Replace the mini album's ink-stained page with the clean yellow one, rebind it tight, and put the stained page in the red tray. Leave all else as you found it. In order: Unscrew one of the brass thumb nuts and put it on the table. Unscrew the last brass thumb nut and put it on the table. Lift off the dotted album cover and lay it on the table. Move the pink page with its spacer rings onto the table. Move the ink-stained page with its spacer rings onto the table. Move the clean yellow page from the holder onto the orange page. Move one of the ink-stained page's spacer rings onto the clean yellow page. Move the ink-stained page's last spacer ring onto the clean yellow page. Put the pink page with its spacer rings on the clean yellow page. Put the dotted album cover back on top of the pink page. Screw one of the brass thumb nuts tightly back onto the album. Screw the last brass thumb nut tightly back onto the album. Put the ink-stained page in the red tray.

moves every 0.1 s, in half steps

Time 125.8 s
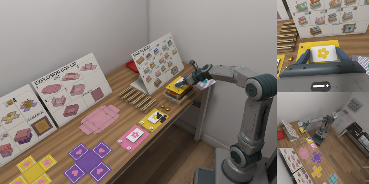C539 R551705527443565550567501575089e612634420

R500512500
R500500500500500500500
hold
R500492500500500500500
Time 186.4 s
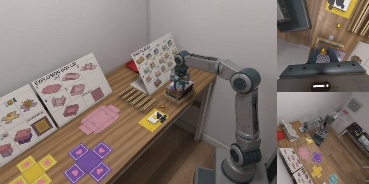C539 R546706504500600500403500522037e605639439

R500500500500374500500
R501500502499372498500
R500500500502372499500
R499500498502374499500
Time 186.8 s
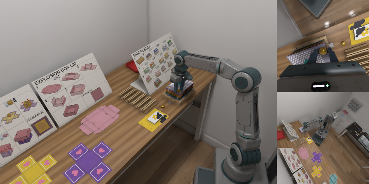C539 R546706504500600500421500439037e607639441

R502500499500374500500e516504514
R500500500499372498500
R502500501500372500500
R499500498502374499500
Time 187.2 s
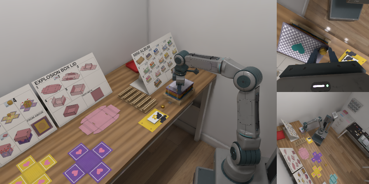C539 R546706504500600500498500400037e610640444

R500500500502374499500e519506517
R500500500500374500500
R500500500500374500500
R500500500500372500500
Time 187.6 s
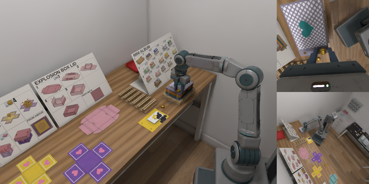C539 R546706504500600500576500435037e613642447

R500502500500372500500e525514528
R501502502500374500500
R500500500500374500500
R499500498500378500500e526520534
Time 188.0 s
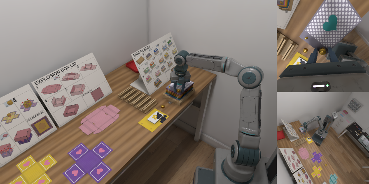C539 R546706504500600500598500517037e618645453

R499500498500398500500
R500500500501424502500
R500500500500458500500
R500500500500484500500
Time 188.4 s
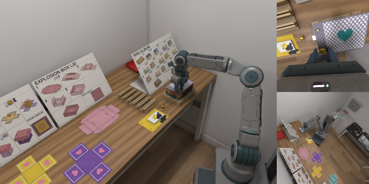C539 R546706504500600500574500567037e621648458

hold
hold
hold
R500506500500502500504
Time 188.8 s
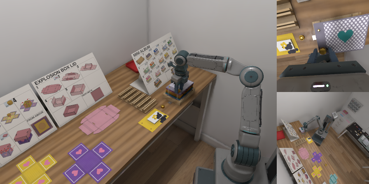C539 R546706504500600500573500568037e621648458

R500512500
R501510504
R502504508
R503504510
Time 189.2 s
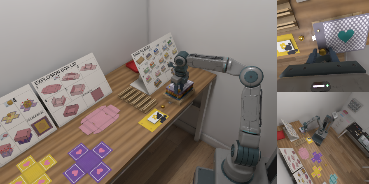C539 R546707505500600500574500568041e621648459

hold
R500504500
R496504495
R495504491
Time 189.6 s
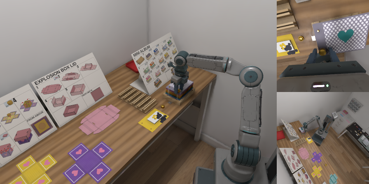C539 R546707505500600500574500567041e621648459

R495502489498500501497
R499498496
R502492501
R505492503
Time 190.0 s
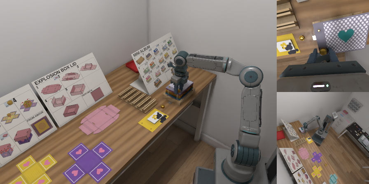C539 R546706504500600500574500567038e621648458

hold
hold
hold
R498500501500524500480
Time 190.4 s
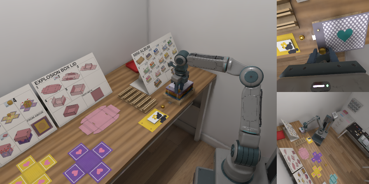C539 R546706504500600500574500567038e621648458

R498500501500552500500
R498498501500586500500
R500498500500610500500
R500498500500624500500e476482467
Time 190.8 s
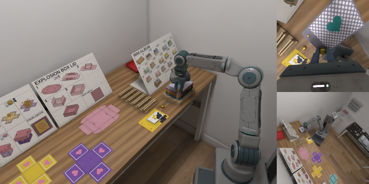C539 R546706504500600500600500510023e618645453

R502498499500628500495
R502498499500628500500
R500498500499626498500
R500500500499626498500
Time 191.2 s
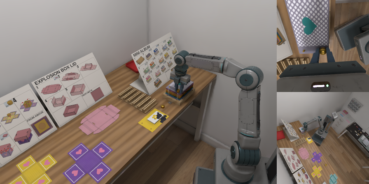C539 R546706504500600500570500429023e613642447

R500498500500626500500e485492483
R500498500500628500500
R500498500498628501500
R500500500500626500500
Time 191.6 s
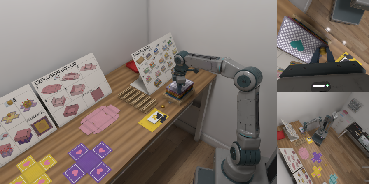C539 R546706504500600500489500401023e610640444

R502500499500626500500
R500500500498626501500
R500498500498628501500e492498494
R500498500498628501500
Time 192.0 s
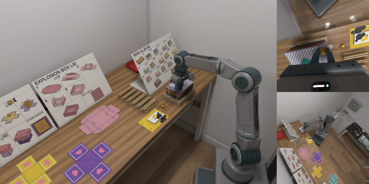C539 R546706504500600500416500445023e607639441

R500498500500628500500
R500500500500626500500
R500500500500626500500
R500498500501626502500
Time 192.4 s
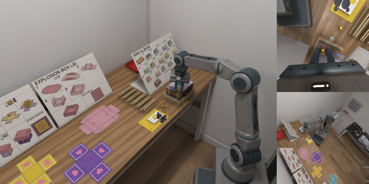C539 R546706504501600500405500530023e604639439

R500498500501628502500e496500495
R500498500501628502500
R500500500498628501500
R500500500499626502500
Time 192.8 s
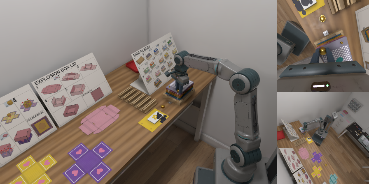C539 R546706504500600500463500593023e603639438

R500500500501622502500
R500498500500602500500
R500498500500572500514
R500498500500518500500
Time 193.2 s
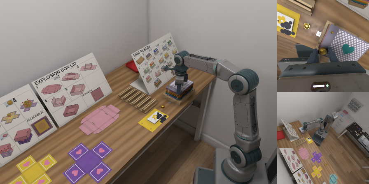C539 R546706504500600500525500597037e601639437

R500500500500466500500
R500500500502416499500
R500500500502388499500e510500507
R502500499502376499500
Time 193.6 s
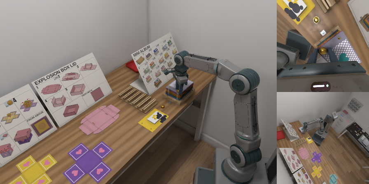C539 R546706504500600500466500594037e602639437

R501500502500374500500
R500500500500372500500
R500500500500372500500
R500502500500374500500e511502511
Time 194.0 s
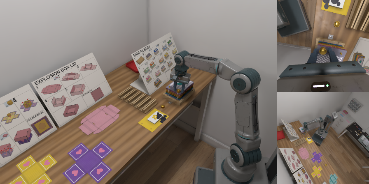C539 R546706504499600500406499533037e604639438

R500500500502374499500
R500500500502374499500
R499500498502372499500
R500500500499372498500e513504515
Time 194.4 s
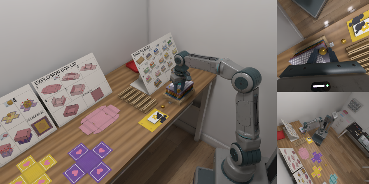C539 R546706504500600500415500448037e606639440

R500500500499374498500
R500500500500374500500
R500500500500372500500
R500500500502372499500e517506516
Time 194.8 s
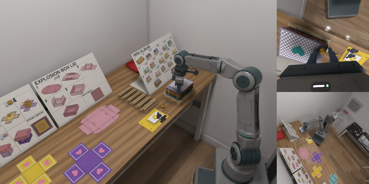C539 R546706504500600500487500401037e608640443

R500500500502374499500
R502500499500374500500
R500500500500374500500
R500500500500374500500e520508521
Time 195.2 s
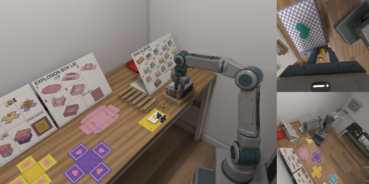C539 R546706504500600500568500427037e612641446

R500500500500374500500
R500500500500372500500
R500500500500372500500
R499500498501374502500e528518532
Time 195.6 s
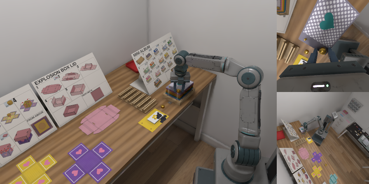C539 R546706504500600500600500507037e616643451

R500502500501378502500
R500500500500398500500
R500500500500424500500
R500500500500458500500
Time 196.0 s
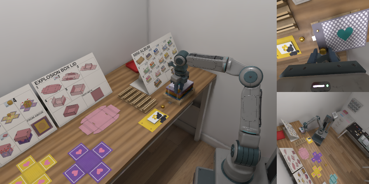C539 R546706504500600500575500566037e621647457

hold
hold
hold
hold
R498500501500526500481
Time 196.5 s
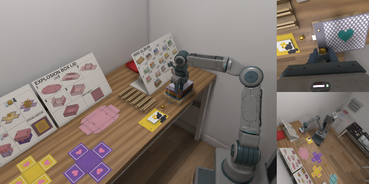C539 R546706504500600500574500568037e621647458

R500500500500554500500
R500498500500586500500
R500498500500610500500
R500498500500624500500e477484471
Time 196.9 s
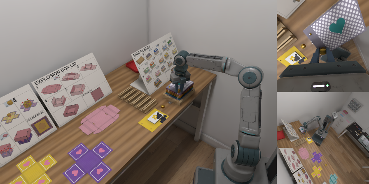C539 R546706504500600500598500520023e617644453

R500498500500628500500
R500498500500628500500
R500498500500626500500
R500498500500626500500
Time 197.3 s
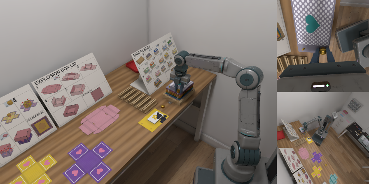C539 R546706504500600500577500437023e613642447

R500498500500626500500
R500498500500626500500e486494487
R500498500498628501500
R502500499498628501500
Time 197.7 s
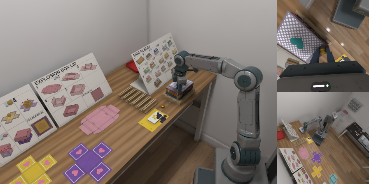C539 R546706504500600500500500400023e610640444

R500500500500626500500
R500498500500626500500
R500498500498628501500
R500498500498628501500
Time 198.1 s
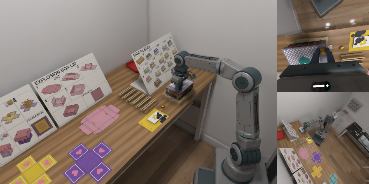C539 R546706504500600500423500437023e606639441

R500500500498626501500e493500496
R500500500498626501500
R500500500498628501500
R500498500500628500500
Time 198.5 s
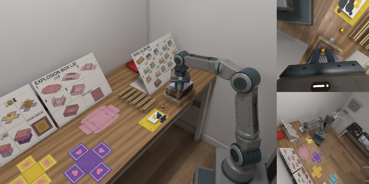C539 R546706504500600500402500520023e605639439

R500498500500626500500
R500498500500626500500
R500498500500628500500e496498495
R500500500500628500500
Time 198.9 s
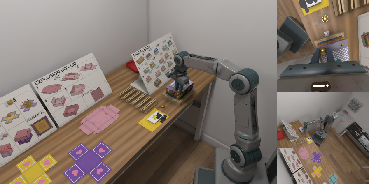C539 R546706504500600500453500588023e602639438

R500500500501622502500
R499500498501602502500
R500498500500572500514
R500498500500518500500
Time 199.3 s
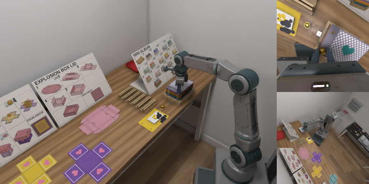C539 R546706504500600500522500597025e601638437

R500498500500464500500
R500500500500416500500
R500500500500390500500
R500500500500376500500e513502509
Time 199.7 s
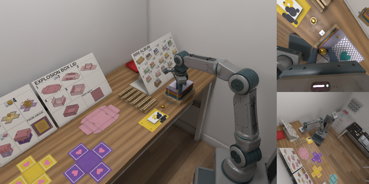C539 R546706504500600500477500597037e602639437

R500500500500374500500
R502500499500372500500
R500500500500372500500
R500500500502372499500
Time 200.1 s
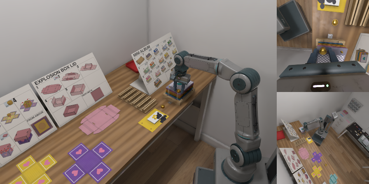C539 R546706504500600500410500543037e604639439

R501502502500374500500e513502511
R500500500500374500500
R500500500500374500500
R499500498502372499500
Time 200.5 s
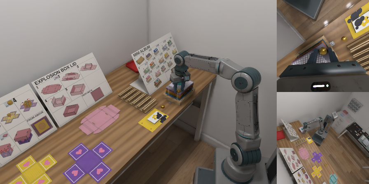C539 R546706504500600500409500458037e606639441

R499500498500372500500
R500500500500374500500e516504514
R500500500500374500500
R502500499502374499500
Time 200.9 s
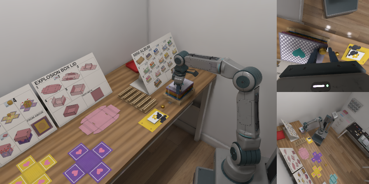C539 R546706504500600500475500403037e609640443

R500500500502372499500
R500500500500372500500e518508520
R500500500500374500500
R500500500500374500500
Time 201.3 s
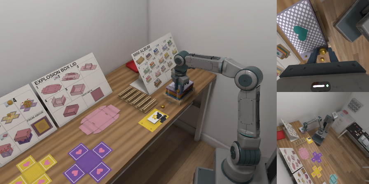C539 R546706504500600500560500420037e612641446

R499500498502374499500
R500500500500372500500e525512528
R500500500500374500500
R501500502500374500500
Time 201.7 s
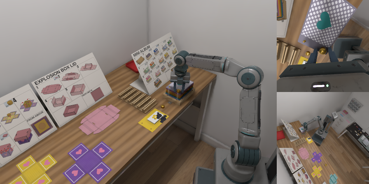C539 R546706504500600500600500495037e616643451

R498502501501378502500
R500500500501398502500e525520530
R502500499500424500500
R500500500500458500500
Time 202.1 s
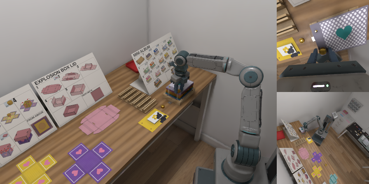C539 R546706504500600500578500562037e621647457

R500500500500484500500
hold
hold
hold
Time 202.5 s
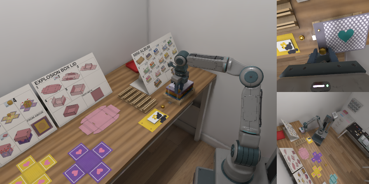C539 R546706504500600500573500568037e621647458

R500500500500526500481
R500498500500554500500
R500498500500588500500
R500498500500610500500
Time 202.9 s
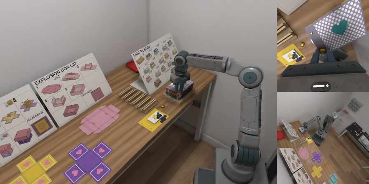C539 R546706504500600500595500530023e619645454

R500498500499624498500
R500498500500626500500
R500498500500626500500e479488477
R500498500500626500500
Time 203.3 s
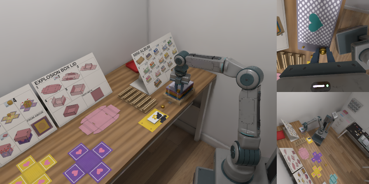C539 R546706504500600500584500446023e614642448

R500498500500628500500
R500498500500628500500
R500498500498628501500
R500498500498626501500
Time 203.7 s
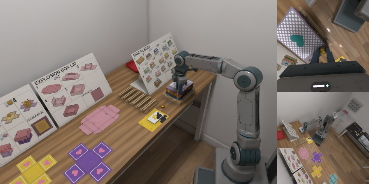C539 R546706504500600500511500401023e610640444

R500500500500626500500e489496491
R499500498500626500500
R500500500498628501500
R500498500498628501500
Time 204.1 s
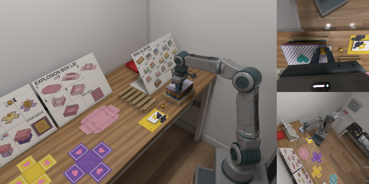C539 R546706504500600500430500429023e607639441

R500498500498628501500
R500498500498626501500
R500500500498626501500
R500500500500626500500e495500495
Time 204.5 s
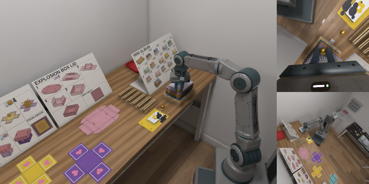C539 R546706504500600500400500509023e604639439

R500500500500628500500
R500498500501628502500
R500498500501628502500
R500498500500626500500
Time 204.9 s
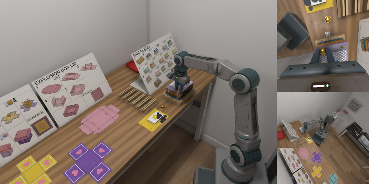C539 R546706504500600500444500583023e603639438

R500498500500626500500
R500500500501622502500
R500500500501602502500
R500498500500572500514e502500499
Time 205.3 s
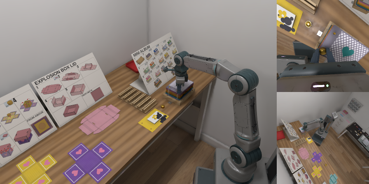C539 R546707504500600500518500598023e601639436

R500498500500518500500
R500498500500466500500
R500500500500416500500
R500500500500388500500
